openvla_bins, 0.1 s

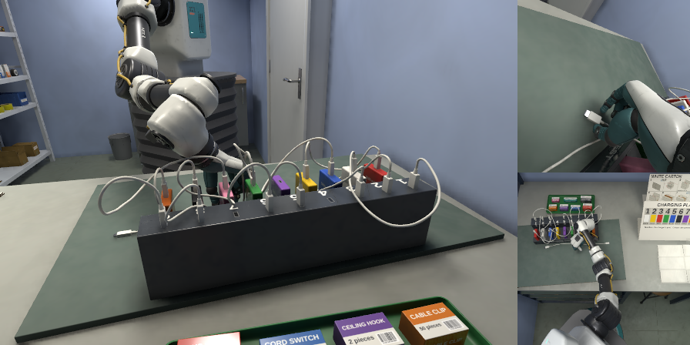R -66 68 648, 9 94 33, 61 -32 72, 12, tips 15 28 124, 15 67 125, 6 43 74, -10 40 66, -21 39 59. Base. Camera 347, -2 -92 -39

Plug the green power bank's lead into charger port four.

128 129 129 128 128 128 37 128 123 129 128 133 129 128 128 128 128 128 129 128 128 128 128 128 128
